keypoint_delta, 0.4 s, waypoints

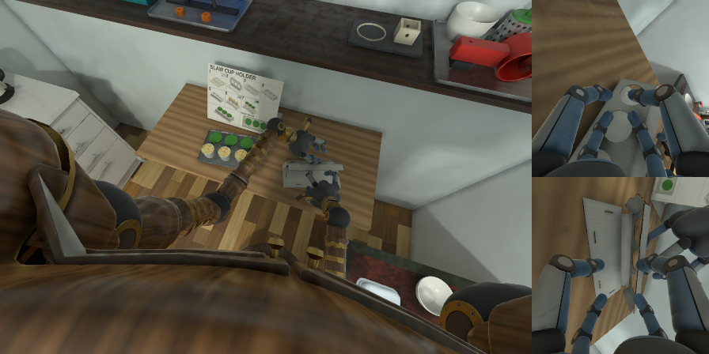R 240 857 384, 0 64 77, 70 -55 46, 84, tips 0 -52 179, 52 0 178, 0 51 178, -52 0 178. L 255 864 539, 76 65 -5, 65 -76 2, 46, tips 0 33 179, 33 0 179, 0 -33 179, -33 1 179. Camera 1821, 0 90 43, 100 0 0

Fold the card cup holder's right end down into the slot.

R574459499490493487458542477t500515500i487500500m500487500r513500500 L511499505485519474483506476t500500500i500500500m500500500r500500500
